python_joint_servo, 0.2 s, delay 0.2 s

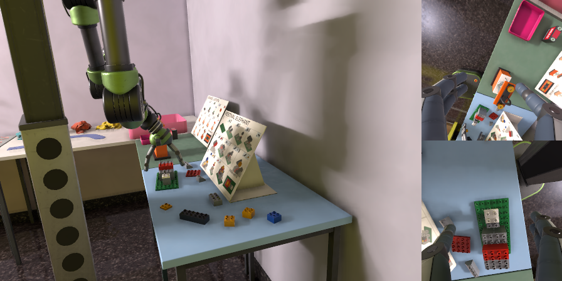R joints -68 -6 89 -42 -87 -86, 275 56 97, 1 -4 -100, -92 39 -3, 126, tips 0 -73 146, 12 74 147, -12 74 147. L joints 66 13 113 35 -102 134, 325 613 363, 0 0 -100, 100 8 0, 84, tips 0 51 146, 12 -50 147, -12 -50 147. Torso joints 830. Base. Camera -111 -1032 492, 47 84 -26, 86 -50 -6
right.servo_j([-1.188, -0.098, 1.552, -0.728, -1.522, -1.499])
right.gripper.move(0.126)
right.move_thumb(0.000, -0.073, 0.146)
right.move_index(0.012, 0.074, 0.147)
right.move_middle(-0.012, 0.074, 0.147)
left.servo_j([1.150, 0.232, 1.971, 0.616, -1.774, 2.330])
left.gripper.move(0.084)
left.move_thumb(0.000, 0.051, 0.146)
left.move_index(0.012, -0.050, 0.147)
left.move_middle(-0.012, -0.050, 0.147)
torso.move(0.830)
base.move(0.000, 0.000, 0.000)

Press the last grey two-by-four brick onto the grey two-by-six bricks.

right.servo_j([-1.186, -0.119, 1.578, -0.743, -1.510, -1.501])
right.gripper.move(0.107)
right.move_thumb(0.000, -0.063, 0.146)
right.move_index(0.012, 0.061, 0.147)
right.move_middle(-0.012, 0.061, 0.147)
left.move_thumb(0.000, 0.051, 0.145)
